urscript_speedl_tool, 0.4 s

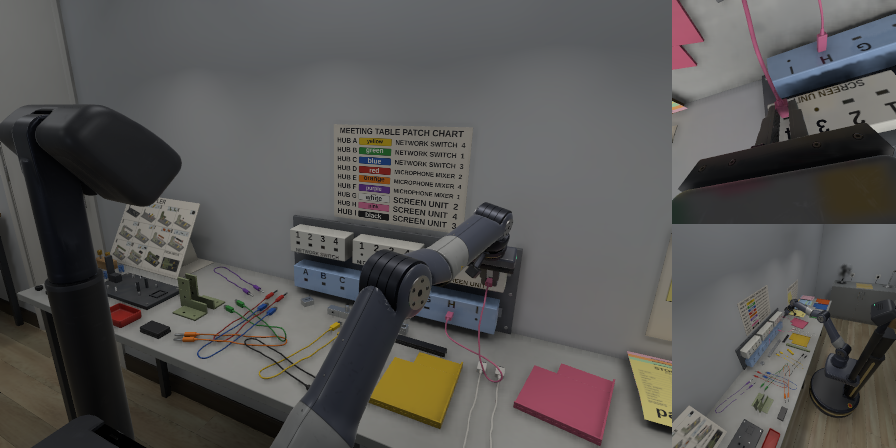R 393 438 928, 24 85 47, -88 -1 47, 16. Base. Camera 640, 0 29 96, 100 1 0

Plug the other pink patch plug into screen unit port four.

speedl(in_tool([-0.014, -0.003, 0.013, 0.00, 0.00, 0.00]), a=5)
rq_move(254)
set_base([0.000, 0.000, 0.000])
